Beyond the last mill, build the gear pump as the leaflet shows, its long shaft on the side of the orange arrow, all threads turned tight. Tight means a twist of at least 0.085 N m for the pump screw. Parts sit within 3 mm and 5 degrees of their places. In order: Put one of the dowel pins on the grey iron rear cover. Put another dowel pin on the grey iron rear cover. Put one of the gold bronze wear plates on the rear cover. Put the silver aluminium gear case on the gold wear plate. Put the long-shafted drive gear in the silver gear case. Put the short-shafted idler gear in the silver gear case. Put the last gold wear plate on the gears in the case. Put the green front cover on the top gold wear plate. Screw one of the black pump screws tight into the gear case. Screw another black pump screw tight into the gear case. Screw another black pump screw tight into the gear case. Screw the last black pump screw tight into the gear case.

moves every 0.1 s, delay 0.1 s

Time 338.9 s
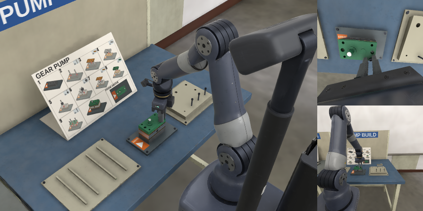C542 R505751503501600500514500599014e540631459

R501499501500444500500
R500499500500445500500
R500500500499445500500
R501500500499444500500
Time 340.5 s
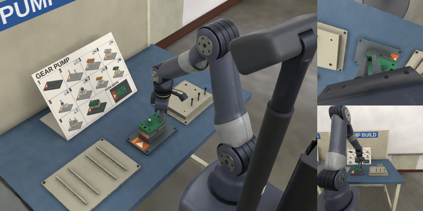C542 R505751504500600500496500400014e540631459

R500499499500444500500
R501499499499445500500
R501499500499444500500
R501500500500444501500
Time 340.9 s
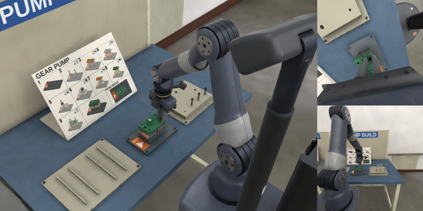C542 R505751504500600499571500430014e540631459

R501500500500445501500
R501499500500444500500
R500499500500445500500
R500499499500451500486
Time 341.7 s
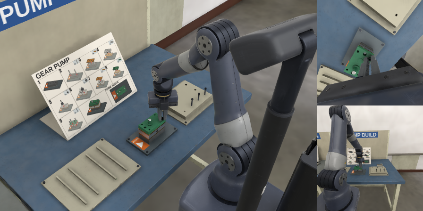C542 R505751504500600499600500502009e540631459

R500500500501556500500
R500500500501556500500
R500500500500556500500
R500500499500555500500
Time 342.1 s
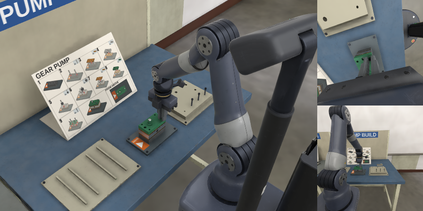C542 R505751504500600500560500420009e540631459

R500500499500556500500
R500500499500556500500
R500500499500555500500
R501500499500555500500
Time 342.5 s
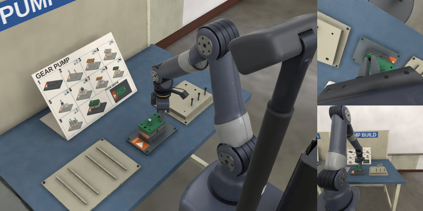C542 R505751504500600500491500400009e540631459

R501500499501556500500
R501500499501556500500
R500500499500556500500
R500500498500556500500
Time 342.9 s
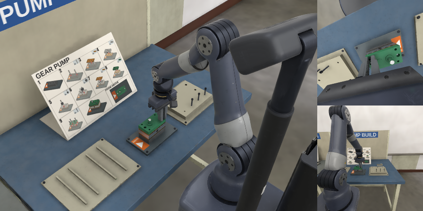C542 R505751504500600501421500439009e540630459

R500500498500556500500
R500500498500556501500
R500500498500556501500
R500500498500556500500
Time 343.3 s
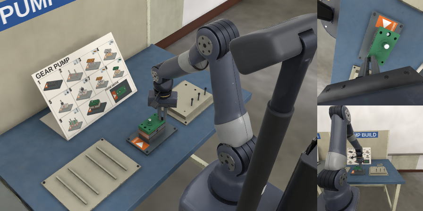C542 R505751504500600501402500518009e540631459

R500500498500556500500
R500500498500555500500
R499500498500555501500
R499500498500556501500
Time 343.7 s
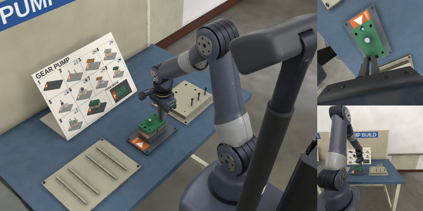C542 R506751504501600500448500585009e540631459

R499500499500556500500
R499500499500556500500
R499500499500555501500
R499500499501552501500
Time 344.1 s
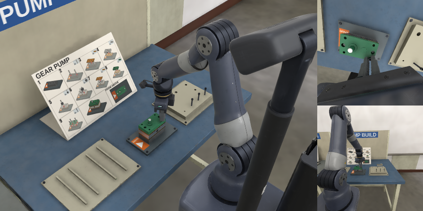C542 R506751504501600500528500596009e540631459

R499500499501532500500
R499500499500512500500
hold
hold
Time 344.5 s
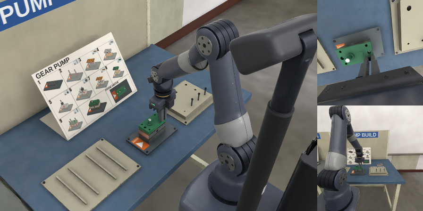C542 R506751504501600500563499577009e540631459

R499500499499476501510
R499500499499453501505
R500500499500444500500
R501499500500444500500
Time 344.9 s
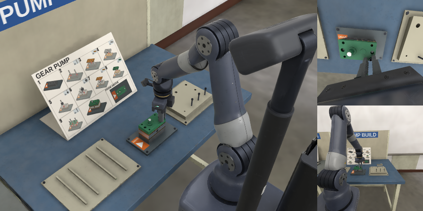C542 R505751504501600500524500597014e540631459

R501499500499444500500
R501499500499444500500
R500500500500444501500
R500500500500444501500
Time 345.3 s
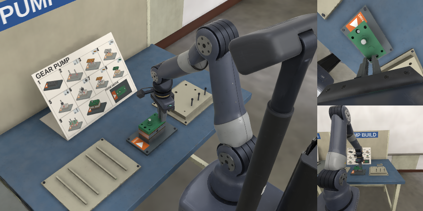C542 R505751504501600500444500583014e540631459

R501500500500445500500
R501499500500445500500
R501499500499445500500
R501500500499444500500
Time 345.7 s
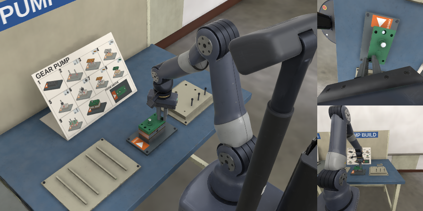C542 R505751504500600501401500515014e540630459

R500500500500444500500
R500500500500444500500
R500499499500444500500
R501500500500444500500
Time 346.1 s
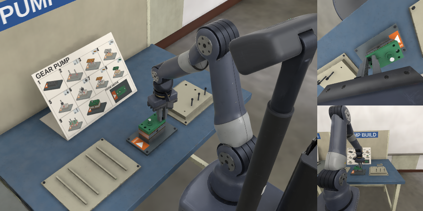C542 R505751504500600500423500436014e540631459

R501500500500444500500
R501500500499444500500
R500499499499445500500
R500499500500445500500
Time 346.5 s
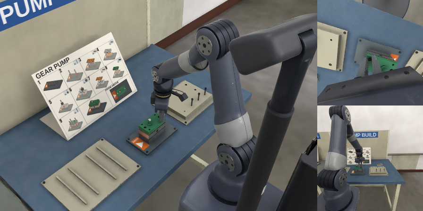C542 R505751504500600500496500400014e540631459

R501499500500444500500
R501500500500444500500
R501500500500444501500
R500499499500444501500
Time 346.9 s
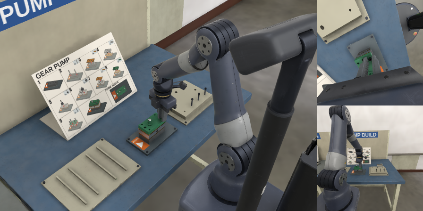C542 R505751504500600500578500438014e540631459

R500499500500444500500
R501500500500444500500
R501500500500445500500
R501499499500452500486
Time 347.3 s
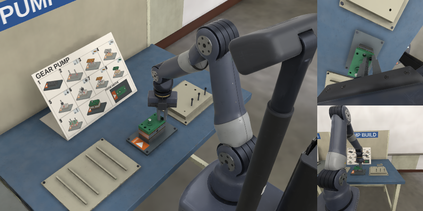C542 R505751504500600500600500506014e540631459

R500499499500491500500
R500500500500532500500
R500500500500552500500
R500500500500557500500
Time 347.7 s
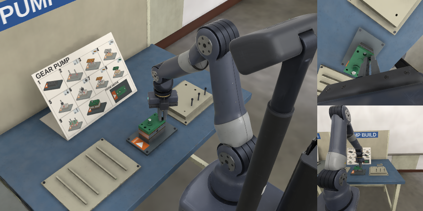C542 R505751504500600500600500492009e540631459

R500500500500557500500
R500500500500556500500
R500500500501556500500
R500500500501556500500
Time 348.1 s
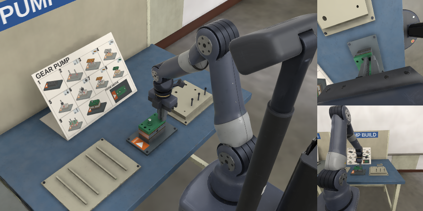C542 R505751504500600500561500421009e540631459

R500500499500556500500
R501500499500556500500
R501500499500556500500
R501500499500556500500
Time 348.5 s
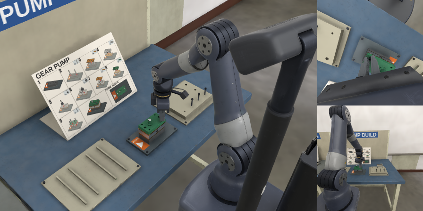C542 R505751504500600500481500402009e540631459

R501500499500556500500
R501500499500556500500
R501500498500555500500
R501500498500555500500
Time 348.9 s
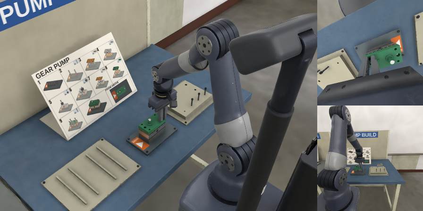C542 R505751504500600500420500440009e540631459

R500500498500555500500
R500500498500556500500
R500500498500556500500
R500500498500556500500
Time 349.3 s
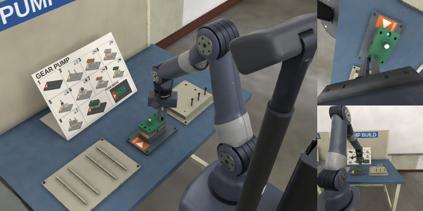C542 R505751504500600501404500528009e540631459

R500500498500556500500
R500500498500556500500
R499500498500556500500
R499500498500557500500
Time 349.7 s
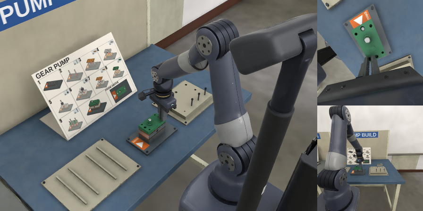C542 R506751504501600500457500590009e540631459

R499500498500556501500
R499500499501555501500
R499500499501556500500
R499500499500552500500
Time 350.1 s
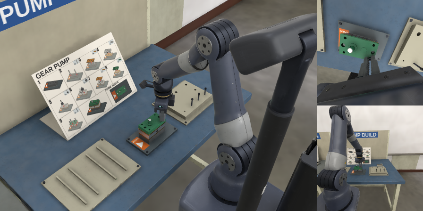C542 R506751504501600500538500592009e540631459

R499499499500532501500
R499499499500511501500
hold
hold
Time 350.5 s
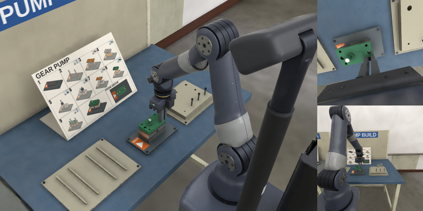C542 R506751504501600500563500578009e540631459

R499499499500477500510
R499499499500453500506
R500500500499444501500
R501500500499444501500
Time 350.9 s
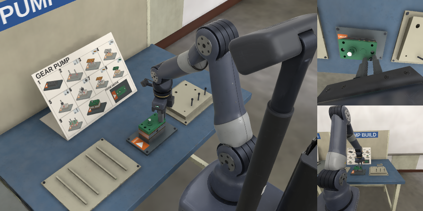C542 R505751503501600500524500597015e540631459

R501499500500444500500
R500499500500444500500
R500500500500445500500
R501500500500444500500
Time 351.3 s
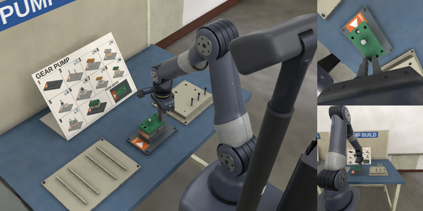C542 R505751504501600500444500583015e540631459

R501499500499444500500
R501499500499444500500
R501500500500445500500
R500500500500444500500
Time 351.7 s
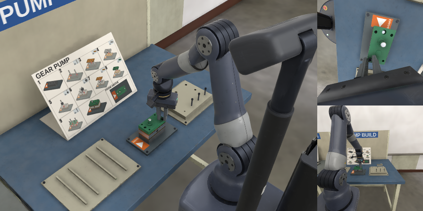C542 R505751504500600501400500504015e540631459

R500500500500444500500
R501500500499444500500
R501499499499444500500
R500499499500444500500
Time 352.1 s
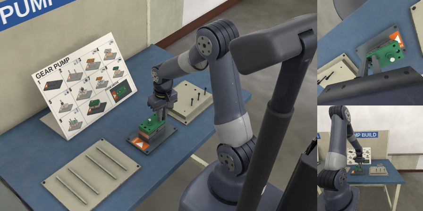C542 R505751504500600500430500429015e540631459

R500500500500443500500
R501500500500445500500
R501500500499445500500
R501499500499444500500
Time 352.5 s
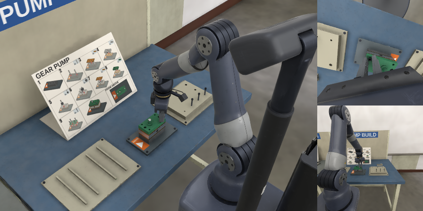C542 R505751504500600500496500400015e540631459

R500499500500444500500
R500499499500445501500
R501500499500444501500
R501500500500444500500
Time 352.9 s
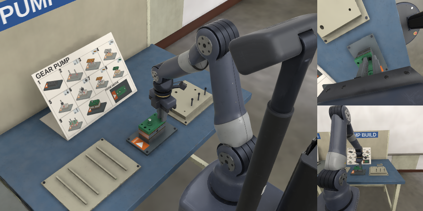C542 R505751504499600500578500438015e540631459

R501500500500445500500
R500499500500444500500
R501499500500444500500
R501499500500451500486
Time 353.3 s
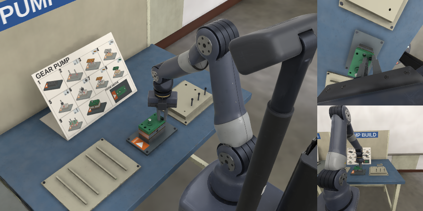C542 R505751504500600500600500505015e540631459

R501500500500490500500
R500500500500532500500
R500500499500552500500
R500500499500556500500
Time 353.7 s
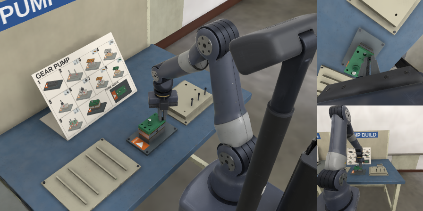C542 R505751504500600500600500491008e540631459

R500500499500555500500
R500500500500556500500
R500500499500556500500
R500500499500556500500
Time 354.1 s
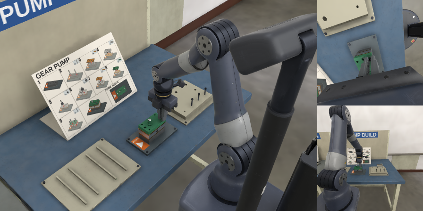C542 R505751504500600500568500427008e540631459

R500500499500556500500
R500500499500555500500
R500500499500555500500
R500500499500556500500
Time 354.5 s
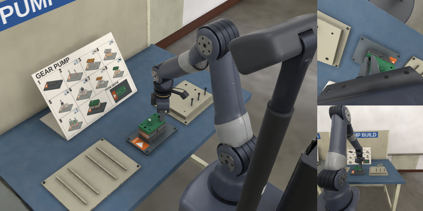C542 R505751504500600500482500402008e540631459

R500500499500556500500
R500500499500555500500
R500500499500555500500
R500500498500556500500
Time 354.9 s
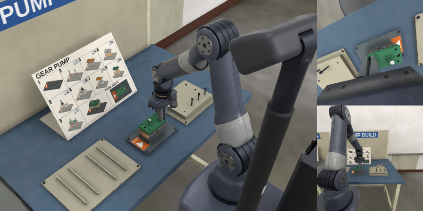C542 R505751504500600500415500448008e540631459

R500500498500556500500
R500500498500556500500
R500500498500556500500
R500500498500556500500
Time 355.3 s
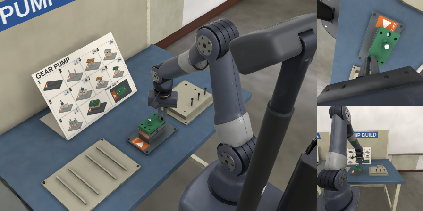C542 R505751504500600500402500518008e540631459

R500500498500556500500
R500500498500556500500
R500500498500556500500
R499500498500555500500
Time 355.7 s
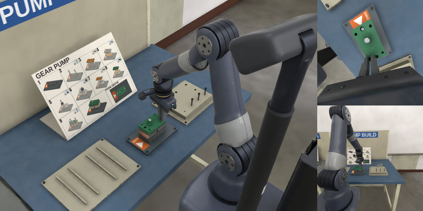C542 R506751504501600500457500590008e540631459

R499500499500556500500
R499500499500556500500
R499500499500556500500
R499500499501551500500
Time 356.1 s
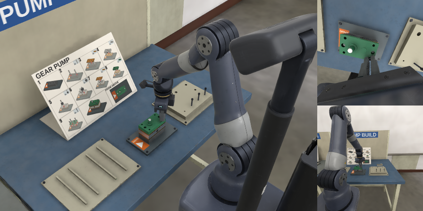C542 R506751504501600499537500593008e540631459

R499500499501533500500
R499500499500512500500
hold
R499500499500500501500
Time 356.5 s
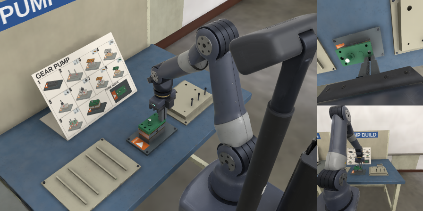C542 R506751504501600500563500578008e540631459

hold
hold
R499500499500476500510
R499500499500453500506
R499500499499444501500
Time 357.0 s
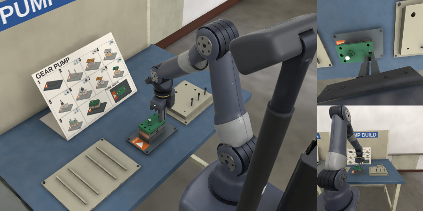C542 R505751504501600500535500594014e540631459

R501499500499443501500
R501499500500444500500
R501500500500444500500
R501500500500445500500
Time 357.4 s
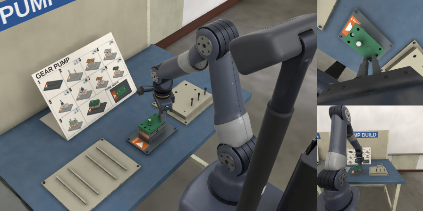C542 R505751504501600500462500593014e540631459

R501499500500444500500
R500499500499443500500
R500500500499445500500
R501500500500445500500
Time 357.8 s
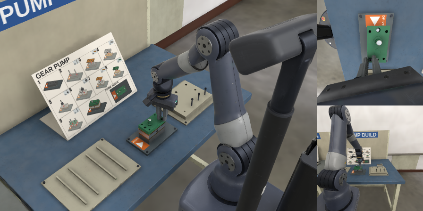C542 R505751504500600500406500534014e540631459

R501499500500445500500
R500499500500444500500
R500500500499444500500
R501500499499444500500
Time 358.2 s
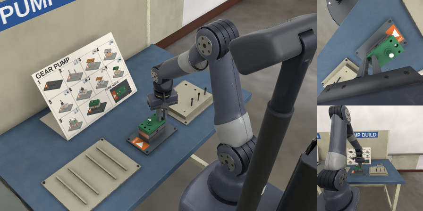C542 R505751504500600501411500454014e540631459

R501500500500444500500
R501500500500445501500
R500500500500444500500
R500499500500444500500
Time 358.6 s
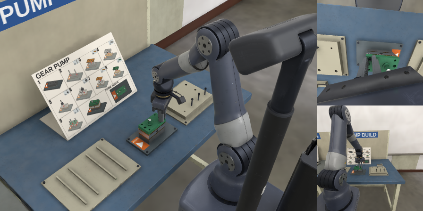C542 R505751504499600500485500401014e540631459

R500499499500444500500
R501499500500445500500
R501500500500444500500
R501500500499444500500
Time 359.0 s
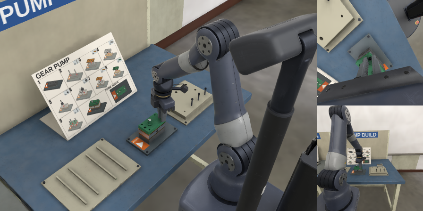C542 R505751504500600500555500416014e540631459

R501500499499444500500
R501499500500444500500
R501499500500443500500
R500499500500445500500
